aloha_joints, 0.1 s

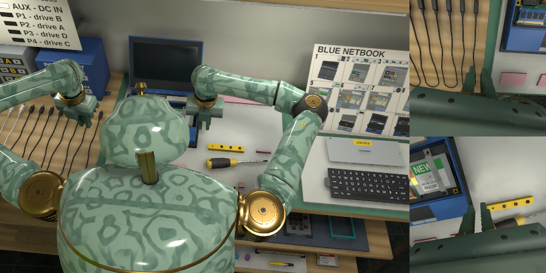R joints 115 29 -95 107 132 -105 111, 485 -89 923, 2 1 -100, 0 -100 -1, 13. L joints 121 66 -89 129 143 -119 94, 419 273 969, 6 -1 -100, -17 -99 0, 12. Torso joints 208. Base. Camera -246 -124 1842, 60 3 -80, 8 -100 3
[2.109, 1.158, -1.557, 2.246, 2.489, -2.071, 1.636, 0.11, 2.015, 0.500, -1.655, 1.869, 2.301, -1.839, 1.940, 0.12, 0.208, 0.000, 0.000, 0.000]

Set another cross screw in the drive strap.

[2.107, 1.157, -1.558, 2.246, 2.487, -2.071, 1.636, 0.11, 2.018, 0.663, -1.666, 2.026, 2.296, -1.844, 1.937, 0.12, 0.208, 0.000, 0.000, 0.000]
